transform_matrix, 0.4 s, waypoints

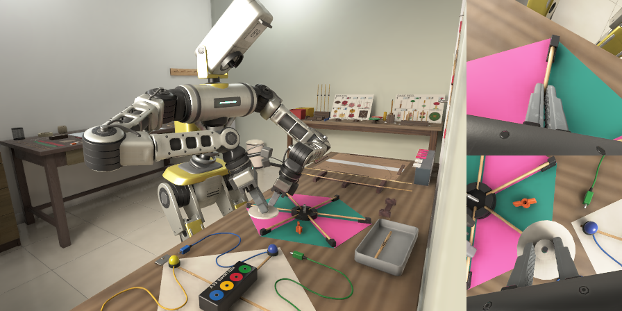R 370 -103 94, 34 33 -88, 70 -71 0, 27. L 271 38 19, -41 -22 -89, -47 89 0, 4. Base. Camera 877 -643 419, -74 63 -24, 66 75 -3
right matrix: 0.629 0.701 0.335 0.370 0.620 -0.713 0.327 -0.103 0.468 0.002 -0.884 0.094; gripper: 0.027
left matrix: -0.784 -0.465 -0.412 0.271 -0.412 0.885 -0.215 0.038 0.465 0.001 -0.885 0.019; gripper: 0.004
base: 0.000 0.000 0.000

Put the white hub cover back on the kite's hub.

right matrix: 0.634 0.697 0.334 0.370 0.618 -0.717 0.323 -0.103 0.465 0.002 -0.886 0.095; gripper: 0.019
left matrix: -0.781 -0.465 -0.417 0.260 -0.410 0.885 -0.219 0.032 0.471 0.000 -0.882 0.019; gripper: 0.000
base: 0.000 0.000 -0.001
